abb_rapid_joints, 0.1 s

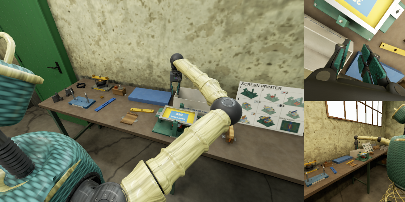R joints 104 38 85 78 100 96 -152, 876 -234 216, -1 0 -100, -21 98 1, 32. Torso joints 588. Base. Camera -21 -399 762, 76 30 -57, 34 -94 -4
MoveAbsJ [104.1,37.9,85.4,78.0,100.4,96.5,-152.0], vmax, fine, tool0;
g_MoveTo 31.7;
Set_torso [588.2];
Set_base [0.0,0.0,0.0];

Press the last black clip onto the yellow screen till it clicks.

MoveAbsJ [104.1,37.8,85.3,78.0,100.3,96.5,-151.9], vmax, fine, tool0;
Set_base [28.0,1.4,6.5];
